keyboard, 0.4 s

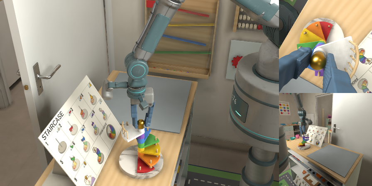R -15 837 1042, 0 100 -1, -100 0 -6, 26. Base. Camera 1044, 0 56 83, 100 1 0

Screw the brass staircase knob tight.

> d5 w10 e51 x26
